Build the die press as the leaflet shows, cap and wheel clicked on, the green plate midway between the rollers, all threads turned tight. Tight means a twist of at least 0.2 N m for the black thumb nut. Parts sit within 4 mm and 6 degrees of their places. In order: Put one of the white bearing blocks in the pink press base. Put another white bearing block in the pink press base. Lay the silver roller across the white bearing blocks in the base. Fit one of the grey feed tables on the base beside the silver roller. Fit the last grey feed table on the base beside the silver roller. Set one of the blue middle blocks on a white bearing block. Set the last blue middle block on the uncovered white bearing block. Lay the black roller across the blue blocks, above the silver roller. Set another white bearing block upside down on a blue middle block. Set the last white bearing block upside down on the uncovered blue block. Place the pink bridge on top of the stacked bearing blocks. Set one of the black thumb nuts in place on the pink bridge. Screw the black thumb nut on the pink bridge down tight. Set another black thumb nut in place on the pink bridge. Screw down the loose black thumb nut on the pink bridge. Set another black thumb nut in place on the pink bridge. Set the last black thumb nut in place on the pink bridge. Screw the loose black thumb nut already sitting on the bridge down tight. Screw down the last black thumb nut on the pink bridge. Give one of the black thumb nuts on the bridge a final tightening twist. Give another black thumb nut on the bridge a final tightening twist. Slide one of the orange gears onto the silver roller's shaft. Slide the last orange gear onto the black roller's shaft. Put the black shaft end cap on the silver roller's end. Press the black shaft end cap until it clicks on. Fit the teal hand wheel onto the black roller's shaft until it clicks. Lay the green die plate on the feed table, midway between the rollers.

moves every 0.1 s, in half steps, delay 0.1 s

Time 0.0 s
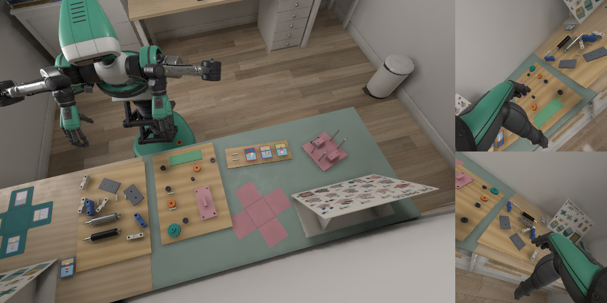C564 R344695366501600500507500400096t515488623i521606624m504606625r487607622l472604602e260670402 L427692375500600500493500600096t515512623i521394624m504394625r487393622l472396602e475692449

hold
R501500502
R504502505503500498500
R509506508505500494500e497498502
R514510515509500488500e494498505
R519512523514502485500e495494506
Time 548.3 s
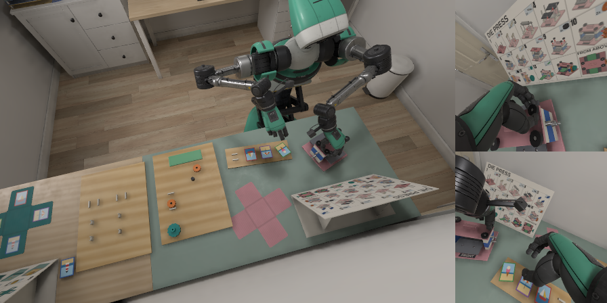C564 R552700368530595508525500403031t515524624i524570626m506569625r490541565l479539559e468688435 L607723354500600500428500570015t515468623i523437624m505437624r491460563l479461557e651665429

L503498498500590500500i498520492m501517492r499500497l500500498
L503498498498580501500r499500497l500500498
L500498497498574501500t500462480m501514493l500500498
L499498496500572500500t498463482i498519493m500513494r500499497l500499498e552524514
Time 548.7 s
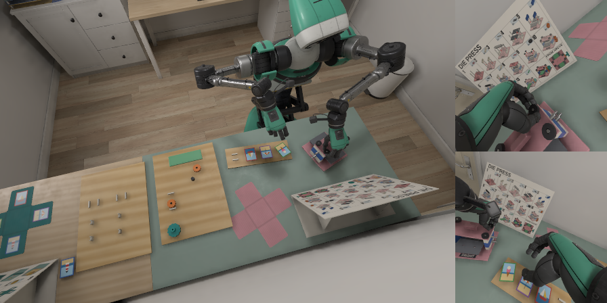C564 R552700368530595508525500403031t515524624i524570626m506569625r490541565l479539559e468688435 L607723355500600501480499598015t520468623i523437624m505440623r490460559l479461554e667666433

L498498497500572500500t497464482i498518493m500512494
L498500497498568501500t495466484m500511495l500499499
L498500497498544501500t494467485i497517494r500499499l500499499
Lt492469485i497516494m500510495
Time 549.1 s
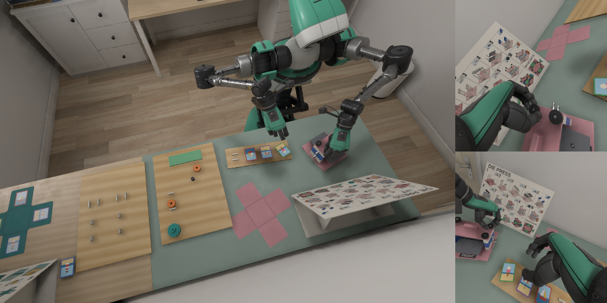C564 R552700368530595508525500403031t515524624i524570626m506569625r490541565l479539559e468688435 L607723355500600500531500595014t523468623i524438624m505440623r490459557l479460552e677672435

Lt490470487i498515495m500509496r500498499l500499499
Lt489471487i498514495
hold
Lt488472487m501508496
Lt496480492i499510496m500506497
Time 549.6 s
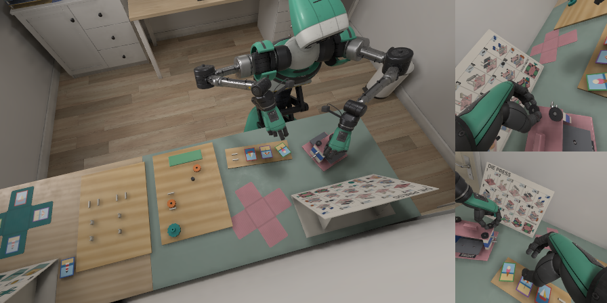C564 R552700368530595508525500403031t515524624i524570626m506569625r490541565l479539559e468688436 L607723355500600500537500593014t522468623i522438625m505439624r490457556l478458551e678674435

Lt496493498i500504499m500502499
Lt500501500i501500500m499500500
Li500499500m500499500
Lt499501500i500498500m500498500
Lt499501500i500497500m500497500
Lt498506500i500494500m500494500r500501501l500501501
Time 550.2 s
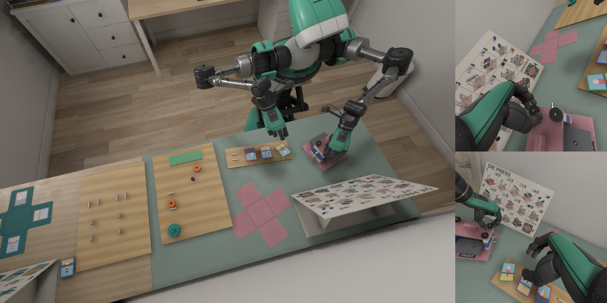C564 R552700368530595508525500403031t515524624i524570626m506569625r490541565l479539559e468688435 L607723354500600500538500593018t524471624i523437625m505438624r490457556l478458551e678674435

Lt494508500i500494500m501493501r500501502
Lt492508500m501494501r500502506l501502505
Lt494503501i501498501r500501504l501501504
Lt497500501i501499501m501498501r500503505l501501506
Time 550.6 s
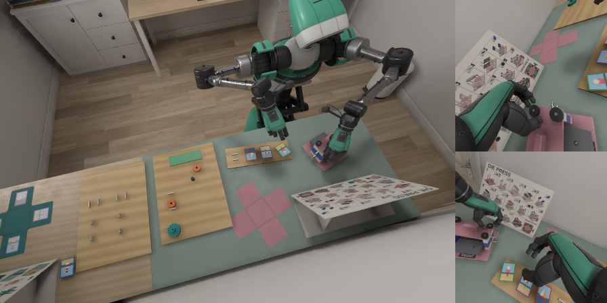C564 R552700368530595508525500403031t515524624i524570626m506569625r490541565l479539559e468688435 L607723354500600500538500593032t519478624i523430625m505431624r490458558l478459552e678674435

Lr500502503
Lt499499500r500501503l500501504
Lm500499500l500500502
Lr500500502l500500501
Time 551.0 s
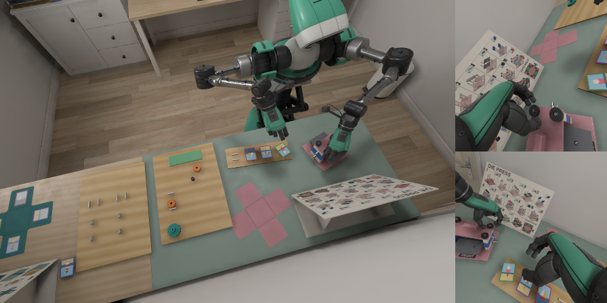C564 R552700368530595508525500403031t515524624i524570626m506569625r490541565l479539559e468688435 L607723354500600500538500593034t515478625i524429626m506429625r490461564l479461559e678674435

Lr500499502
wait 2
L500498503500484500500
L498496504500468500500
L497496502500452500500e473466500
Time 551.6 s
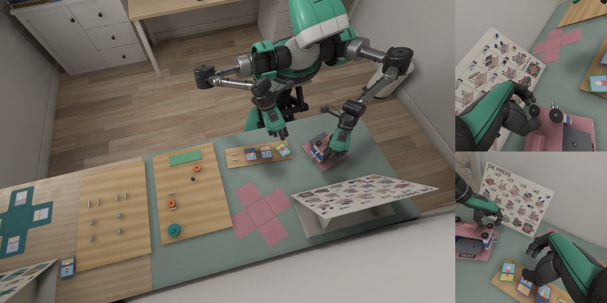C564 R552700368530595508525500403031t515524624i524570626m506569625r490541565l479539559e468688436 L607723354500600500530500595034t515478624i524429626m506429625r490460566l479461559e677673435

L498498501500436500500t500497500i500504500m500503500
L498498501500418500500t500491500i500506500m500508500
L500500500500410500500t500489500i500506500m500511500e428472484
L500500500499442498500t500495500i500506500m500505500
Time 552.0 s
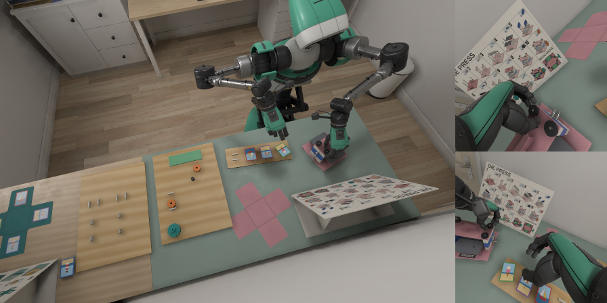C564 R552700368530595508525500403031t515524624i524570626m506569625r490541565l479539559e468688435 L607723355499600501479499598024t515473625i524433626m506434625r490460566l479461559e669666434

L500498500499482498500t500500499m500502500
L500500500500502500500t503484494i499508497m500507496r500500499l500500499
L500500500500512500500t505468487i497514494m499515493r500500497l501500497
L500498500500532500500
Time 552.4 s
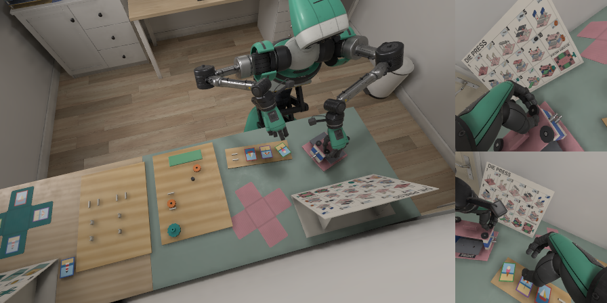C564 R552700368530595508525500403031t515524624i524570626m506569625r490541565l479539559e468688435 L607723355500600500464500593019t514471624i524437626m506437625r490460566l479461559e663664432

L500498500500552500500t505468487i498514495r500500497
L500498500500564500500i498515494r500500497l501500498e550518513
L498498501500566500500t502469487l500500498
L497498500500566500500t500468486i497516494m500512494r500500497l500500498
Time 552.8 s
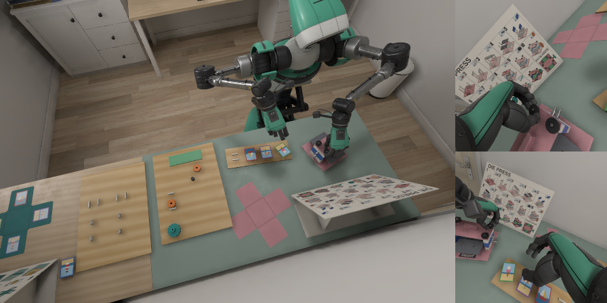C564 R552700368530595508525500403031t515524624i524570626m506569625r490541565l479539559e468688435 L607723355500600500503500600015t520468624i524437625m505440624r491460562l479461556e671667434

L496498501501562502500t497468485i497518493m500512494r500500497l500500498
L496496501501540502500t494468485l500499498
L494496502498516501500t491470486m501509495r499499497l500499498
Lt490472487l500499498
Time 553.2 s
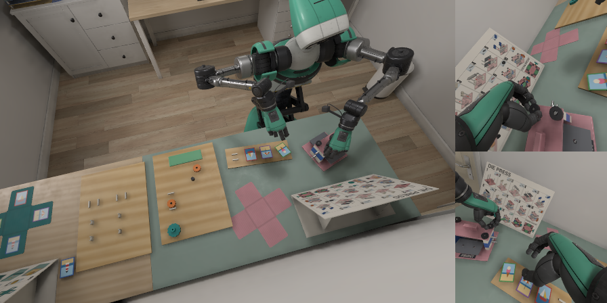C564 R552700368530595508525500403031t515524624i524570626m506569625r490541565l479539559e469688435 L607723355500600501536499593012t524466623i522436625m504442623r491460559l479460553e678673435

Lt489473488i499518494m502508496
Lt487474488i499517494m502507496r500499499l500499499
Lt486474488
Lt494481493i499512496m500506497
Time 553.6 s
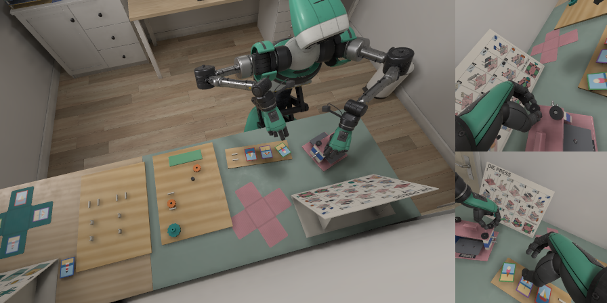C564 R552700368530595508525500403031t515524624i524570626m506569625r490541565l479539559e469688435 L608723355500600500537500593014t523467623i524436625m505441624r490459557l478459551e678674435

Lt497493498i499504499m500503499
Lt501500500i499499500m500501500r500501500l500501500
Lt501501500i499498500m500499500
Lt500501500i500498500m500498500
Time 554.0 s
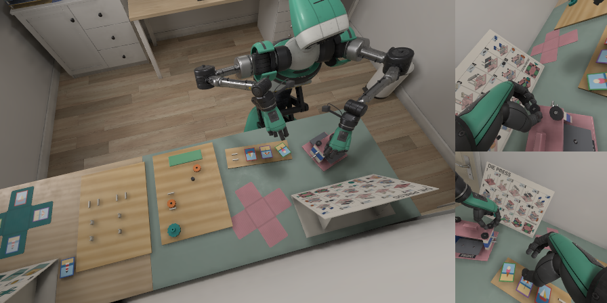C564 R552700368530595508525500403031t515524624i524570626m506569625r490541565l479539559e469688435 L607723355500600500537500593015t524468624i523435625m505441624r490459556l478459551e678673435

Lt499501500i500498500m500497500
Lt498506500i500495500m500492500r500500502l501500502
Lt494509500i500495500m501490500l500500503
Lt493507500i500497500m502491500r500500505l500501503
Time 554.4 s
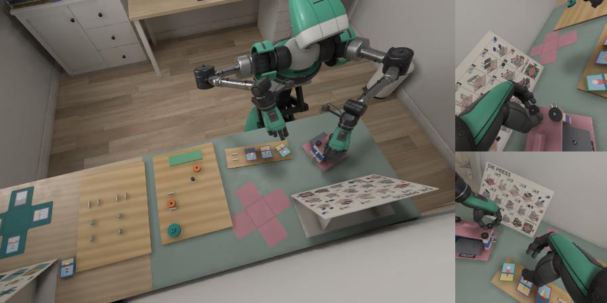C564 R552700368530595508525500403031t515524624i524570626m506569625r490541565l479539559e468688435 L606723355500600499538501593025t523473624i523431625m505435624r490460558l478460552e678673435

Lt494503500m501496501l501501505
Lt496501500l501501504
L500500500i501500500r500500502l501500504
Lr500500502l500500502
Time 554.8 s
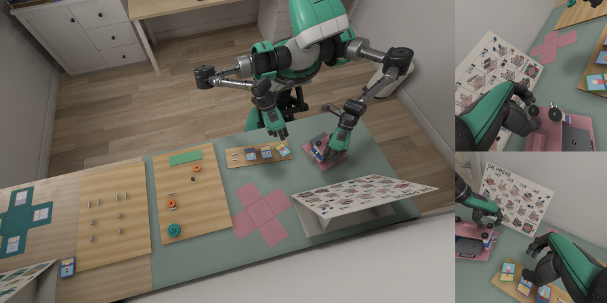C564 R552700368530595508525500403031t515524624i524570626m506569625r490541565l479539559e468688435 L607723355500600500538500593034t516478624i523429625m506429625r490460562l479461557e678673435

Lr500500502l500500502
Lr500500502
Lr500500502
Lr500500502
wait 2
Rt501499500i500502500
Rt500491501i498511502m500492496
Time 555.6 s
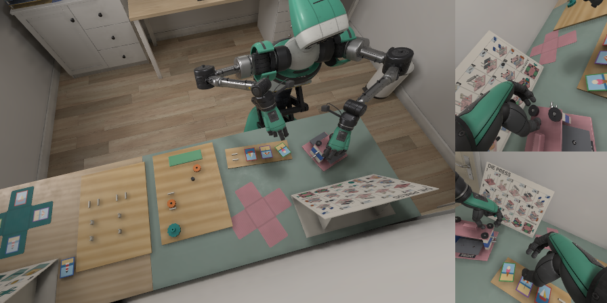C564 R552700368530595508525500403031t515524624i524570626m506569625r490541565l479539559e469688435 L607723355500600500538500593034t516478624i524429625m506429625r490460566l479461560e678674435

Rt500479502i496523502m499481479
Rt500470500i496530499m500475461
Rt500472497i494524496m500484458
Ri495513496m501495475
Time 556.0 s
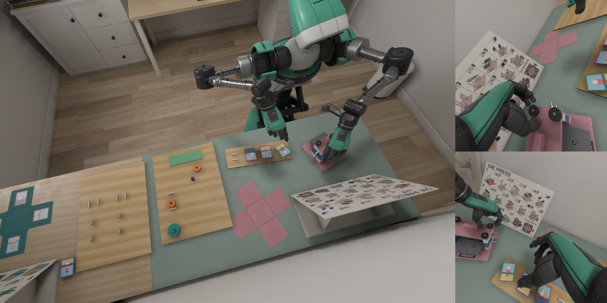C564 R552700368530595508525500403057t515499626i520597627m505546595r490541565l479539559e469688435 L607723355500600500538500593034t516478624i524429625m506429625r490460566l479461560e678674435

Ri496505498m501499490
Rm500500495
hold
R492502499500500503500t501505501i500493501m500500497 L500498500
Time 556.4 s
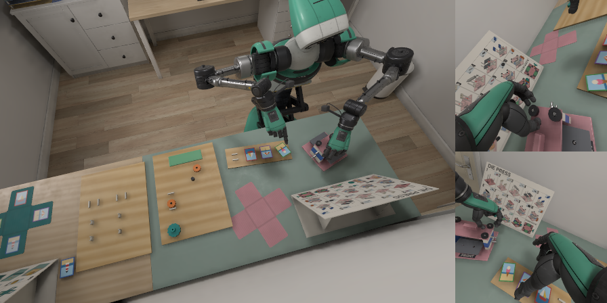C564 R552700368530595508525500403071t515488623i515604624m506544577r490541565l479539559e469688435 L607723355500600500538500593034t516478624i524429625m506429625r490460566l479461560e678674435

R480506497500502507500t501511502i500489502 L500494500
R461514491498502514500t501513501i500488501 L498482501
R439524485495504524500t500513500i500488500 L498468501e496484505
R421530481495506531500t499511500i499489500 L498452501e492476506
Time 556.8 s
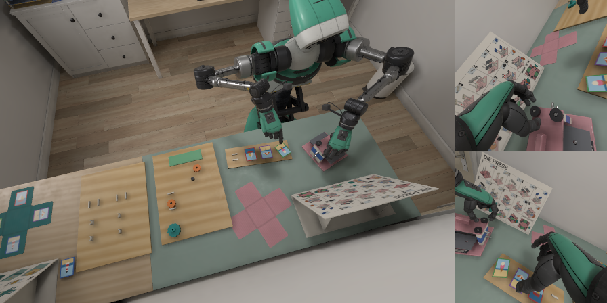C564 R546703366522597507524501403054t516499625i515593626m506544574r490541565l479539559e468689436 L606720355500600500538500593034t516478624i524429625m506429625r490460566l479461560e678673435

R413534480495506534500t499512500i499489500 L501434502
R412536478496506535500t500508500i500494500 L501424502
R412536478495506536500t501521498i502481498m500500498r500500498l500500498 L500418500
R410536479495504536500t500502500i500499500m500499500r500499501l500500501 L500430500
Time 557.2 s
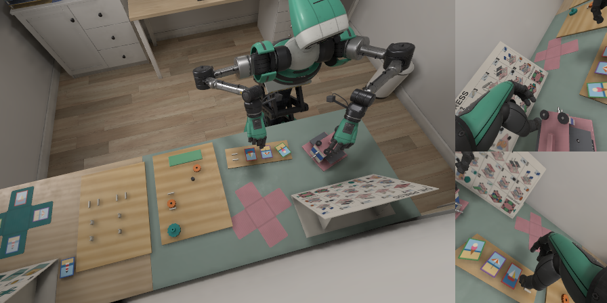C564 R526711362498600503519503402035t515512624i515581626m506544574r490541565l479539559e466693439 L606706355500600499538500593034t516478624i524429625m506429625r490460566l479461560e676668437

R410536479495504536500t501511499i501489499m500500499r499500500l500500499 L500450500502500499500e484480502
R411538477495506536500t499492501i499508501m500500501r500500502l500500501 L500472500
R411538477493506535500t500495500 L500488500
R412538478493506535500
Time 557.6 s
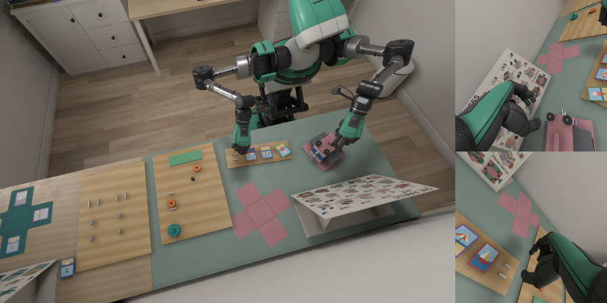C564 R508718357475597500515504401022t515521624i516572625m506543573r490540565l479539559e465697443 L606697355500600500538500593034t516478624i524429625m506429625r490460566l479461560e673664437

R410538479495506536500t500497500
R409538478495506536500
R411540477493506535500e498516514
R412540478495506534500e500516513
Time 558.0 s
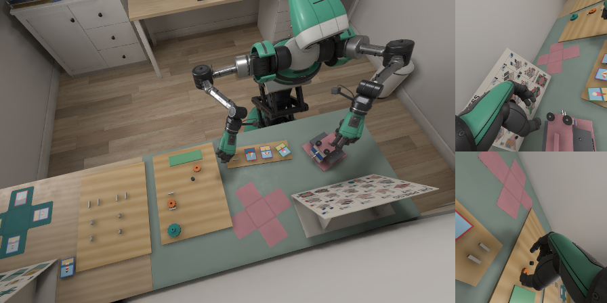C564 R484726352448585498508503400033t515513624i515580626m506543574r491540566l479539559e464700447 L606697355500600500538500593034t516478624i524429625m506429625r490460566l479461560e673664437

R412538478495506534500e500514510
R419534478494504532500
R431532484496504528500 L501500502
R449524488495502521500
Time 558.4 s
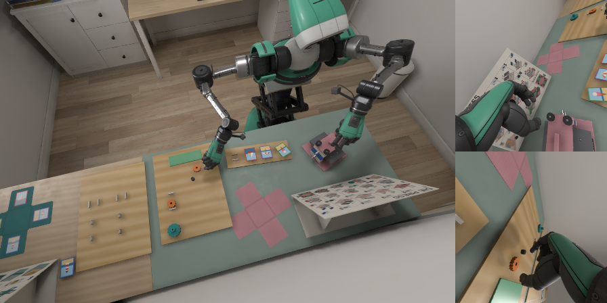C564 R465734347429571499504502400033t515513624i515580626m506543574r491540566l479539559e463703449 L606697355500600500538500593034t516478624i524429625m506429625r490460566l479461560e673664437

R468514491497502512500
R484506495498500507500
hold
hold
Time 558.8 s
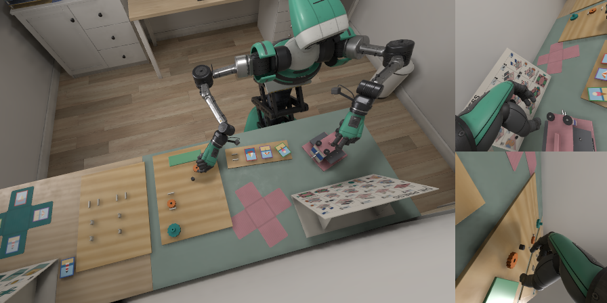C564 R459737346423564498503500400033t515513624i515580626m506543574r491540566l479539559e463703449 L606697355500600500538500593034t516478624i524429625m506429625r490460566l479461560e673664437

R501500502
hold
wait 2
R496512501500502500500
R490526500
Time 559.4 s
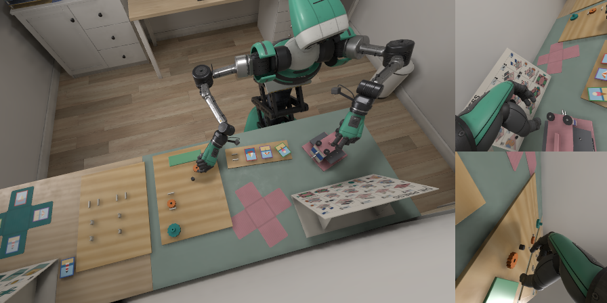C564 R459737346423564498503500400033t515513624i515580626m506543574r491540566l479539559e463703449 L606697355500600500538500593034t516478624i524429625m506429625r490460566l479461560e673664437

R486540498
R483546497498500501500
R487536500
R493520500t500504500i500497500
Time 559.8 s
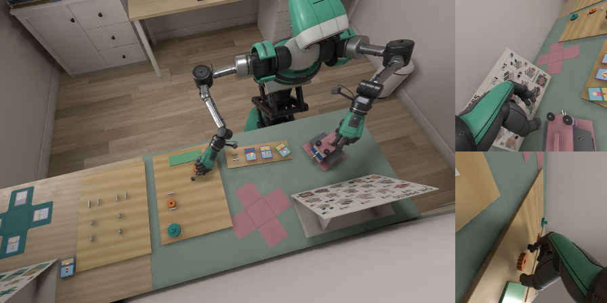C564 R456745345423564498502500400033t515513624i515580626m506543574r491540566l479539559e463703449 L606697355500600500538500593034t516478624i524429625m506429625r490460566l479461560e673664437

R497510500500500500500t500506500i500494500
hold
R500502500t500505500i500493500
Rt500504500i500493500
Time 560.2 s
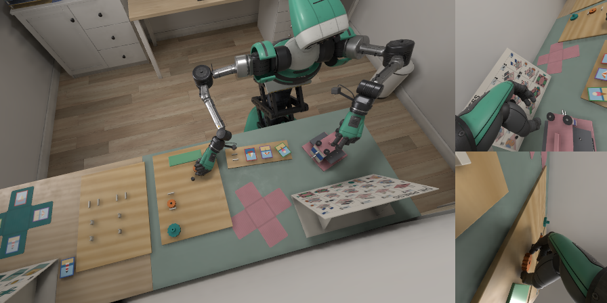C564 R455748345423564498502499400026t515519625i515575626m506543574r491540566l479539559e463703449 L606697355500600500538500593034t516478624i524429625m506429625r490460566l479461560e673664437

Rt500504500i500493500
Rt500504500i500493500
Rt500505500
Rt501508498i501490497m500500499r499500499
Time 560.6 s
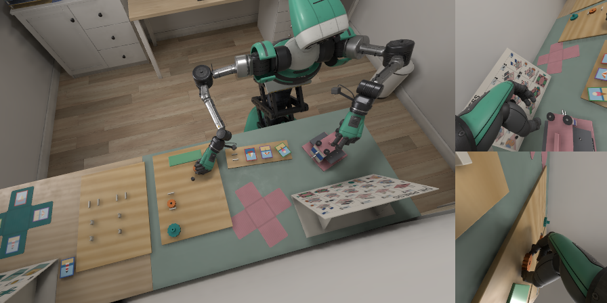C564 R455748345423564498502500400020t515521625i515569626m506543574r491540566l479539559e463703449 L606697355500600500538500593034t516478624i524429625m506429625r490460566l479461560e673664437

Rt502517496i503482494m500500497r499500497l500500498
Rt502524493i504476491l501500497
Ri503478492m500500497r500500497
Rt502525493m500500497r500500497l501501497
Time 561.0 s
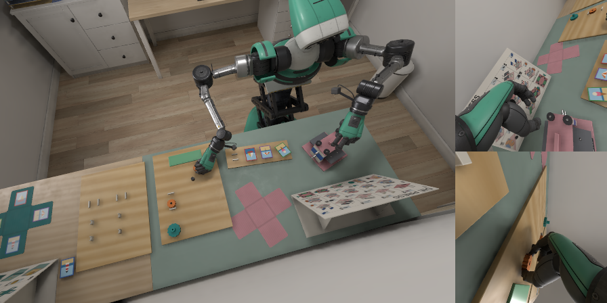C564 R455748345423564498502499400018t515522624i516566625m506544571r490540564l479539557e463703449 L606697355500600500538500593034t516478624i524429625m506429625r490460566l479461560e673664437

R500498500m500500497 L502502499
R500492500m500500497r500500497l500500498 L506516495
R501484502m500500497r500500497l500500498 L513534488
R501468502 L522556479
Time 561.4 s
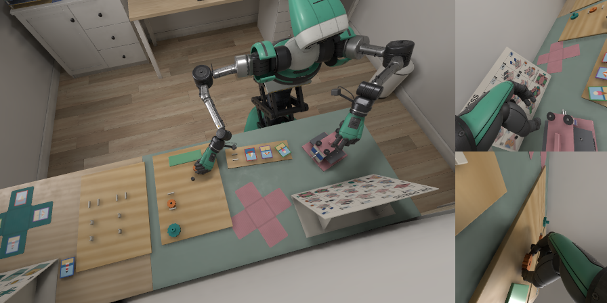C564 R455747345423564498502499400018t515522624i515566625m506544568r490540561l479540555e463703449 L607699354501600500538500593034t516478624i524429625m506429625r490460566l479461560e673665437

R506456501502500499500m500500497r500501497l500501498 L528570474
R520450500502498493500 L525562477e511524494
R538454501503496488500e504502495 L518544484
R564466505507494480500m500501498r500501498l500501499 L510520493
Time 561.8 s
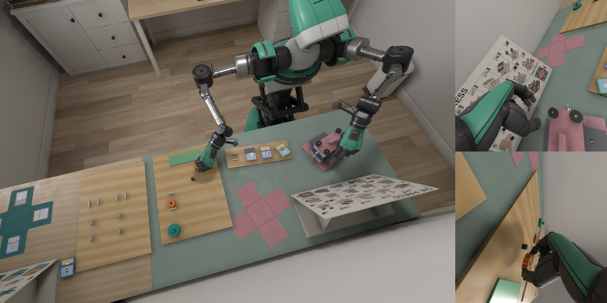C564 R457739345424565498502500400018t515522624i515566625m507544565r490541558l478541552e463702450 L612711349500600501538499593034t516478624i524429625m506429625r490460566l479461560e676671435

R585482507510492473500
R596488506509492468500 L500498500
R601492505509492466500r500502499
R601494505511492464500
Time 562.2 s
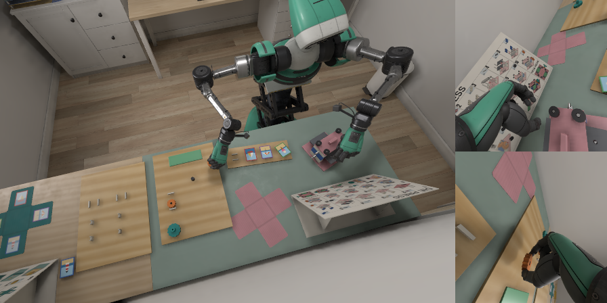C564 R477735347440580499509505401018t515522624i515566625m507545563r490542556l478541551e464701446 L613714348500600500538500593034t516478624i524429625m506429625r490460566l479461560e677672435

R601494505512490466500
R601494505511490467500
R601494505509492466500
R601494505511492464500
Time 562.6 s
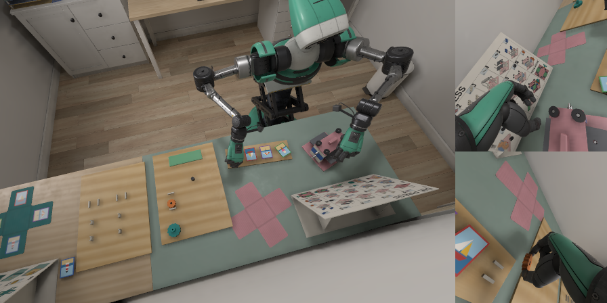C564 R500734348462592502518510402018t515522624i515566625m507545563r490543556l478542551e466697440 L613714348500600500538500593034t516478624i524429625m506429625r490460566l479461560e677672435

R601496505511490464500
R600496503509490466500e513478470
R598496505509492466500e515474474 Le497496502
R599496506511492464500
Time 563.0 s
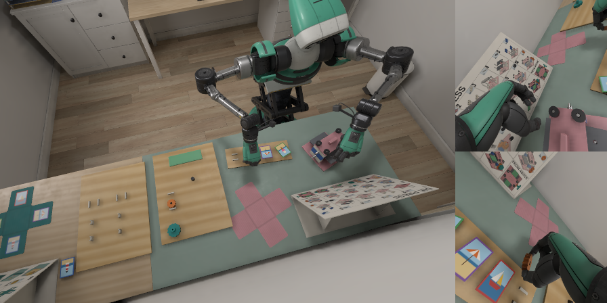C564 R523733349486599508528512405018t515522624i515566625m507545563r490543556l478542551e469693434 L613714348500600500538500593034t516478624i524429625m506429625r490460566l479461560e677672435

R601498505511490464500
R601498502509490466500 L500500500
R601498502509492466500
R600498503509492466500e523486468 Le498500501
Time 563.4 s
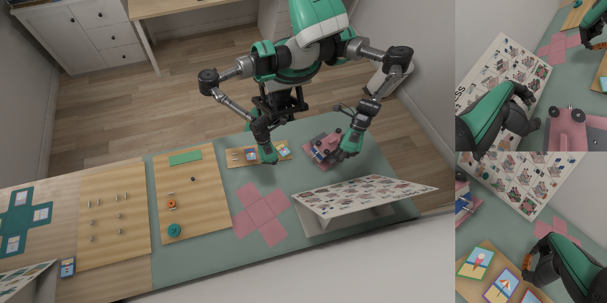C564 R546733350510598516538511408018t515522624i515566625m507545563r490543556l478542551e473689427 L613714348500600500538500593034t516478624i524429625m506429625r490460566l479461560e676672435

R600498503509490466500e526486468
R600498503509492466500
R600500503509492466500
R600500503509490466500
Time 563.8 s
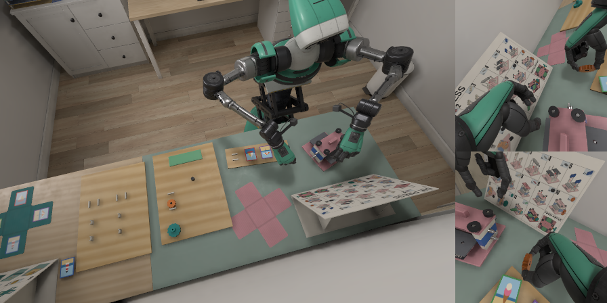C564 R569733351533591525546508412018t515522624i515566625m507545563r490543556l478542551e479687420 L613714348500600500538500593034t516478624i524429625m506429625r490460566l479461560e676672435

R596504501509492466500
R583516501507494470500e534516465
R563530501505494476500e529518471
R537542500502498486500
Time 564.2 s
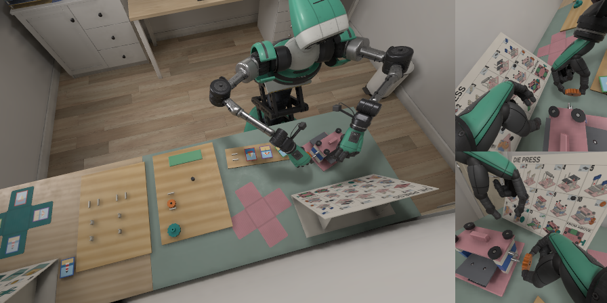C564 R589734352550580534553503415018t515522624i515566625m507545563r490543556l478542551e486689412 L613714348500600500538500593034t516478624i524429625m506429625r490460566l479461560e676672435

R516548501501500494500
R503536500
R498522501
R500510500
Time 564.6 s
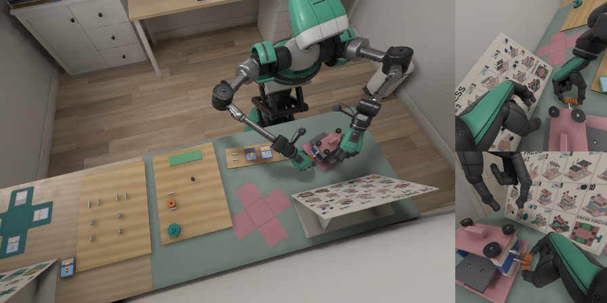C564 R593743352553577535554501416018t515522624i515566625m507545563r490543556l478542551e489693409 L613714348500600500538500593034t516478624i524429625m506429625r490460566l479461560e677672435

hold
hold
hold
R498498501
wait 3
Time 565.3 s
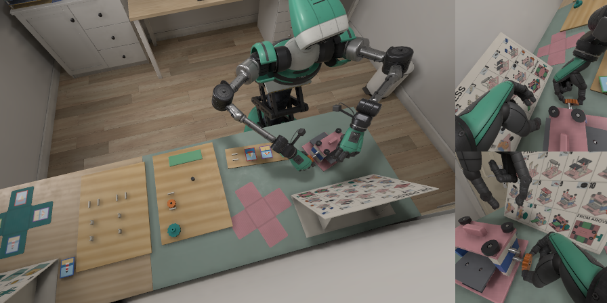C564 R593743352553577535554501416018t515522624i515566625m507545563r490543556l478542551e489693409 L613714348500600500538500593034t516478624i524429625m506429625r490460566l479461560e677672435

R501498502
R502498503499500498500
R505498504
R505498504499498498500
R505500504
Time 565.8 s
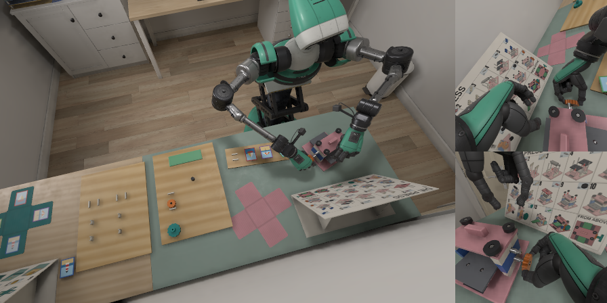C564 R593743353554577534554500416018t515522624i515566625m507545563r490543556l478542551e489694409 L613714348500600500538500593034t516478624i524429625m506429625r490460566l479461560e677672435

R505500504
R508500504
R509500506
R512500509
